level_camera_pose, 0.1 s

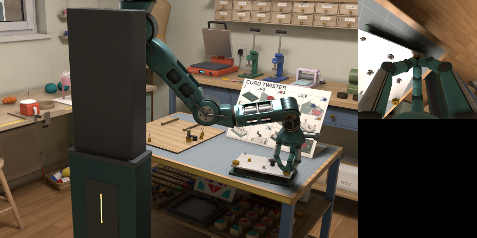R 400 582 1342, -1 100 -1, -53 -1 -85, 4, tips 0 -10 152, 9 5 153, -9 5 153. Base. Camera 651, 1 29 96, 100 -2 0
R600645585499600499447499415004t500500500i500500500m500500500 B500500500

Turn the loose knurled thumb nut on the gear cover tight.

R600647585499600500412499453005i501501500
